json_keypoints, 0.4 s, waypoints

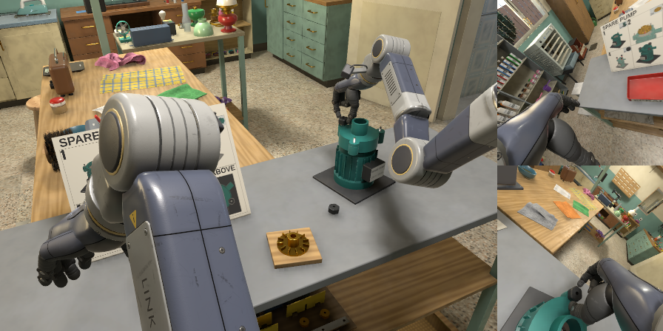R 484 -573 187, 1 1 -100, 84 -54 0, 18, tips 16 24 124, 15 69 125, 6 44 68, -10 41 59, -22 40 54. L 513 240 329, 0 0 -100, -100 -3 0, 96, tips 15 12 123, 21 -106 124, 4 -106 125, -13 -107 122, -28 -104 102. Base. Camera 224 432 667, 42 -73 -53, -88 -47 -4
{"right": {"points": [483.0, -574.0, 307.3, 467.9, -562.5, 187.3, 499.7, -582.9, 187.3], "thumb": [15.8, 24.1, 124.4], "index": [15.3, 69.4, 125.0], "middle": [6.4, 44.2, 68.1], "ring": [-9.9, 41.3, 59.3], "little": [-21.9, 40.2, 53.6]}, "left": {"points": [513.6, 239.8, 449.0, 455.1, 238.0, 329.3, 571.1, 241.7, 328.8], "thumb": [15.1, 12.0, 123.1], "index": [21.1, -105.7, 124.2], "middle": [4.0, -106.2, 125.3], "ring": [-12.5, -106.9, 121.5], "little": [-28.1, -104.4, 102.2]}, "base": [0.0, 0.0, 0.000]}

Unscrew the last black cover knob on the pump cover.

{"right": {"points": [483.8, -573.0, 307.4, 482.0, -553.3, 187.6, 486.4, -591.1, 187.3], "thumb": [15.0, 24.0, 124.4], "index": [15.2, 69.1, 124.8], "middle": [6.4, 43.1, 73.4], "ring": [-9.9, 40.2, 64.7], "little": [-21.0, 39.9, 57.3]}, "left": {"points": [513.6, 239.1, 449.2, 455.2, 237.4, 329.4, 571.1, 240.8, 328.9]}, "base": [-0.1, 0.2, 0.000]}
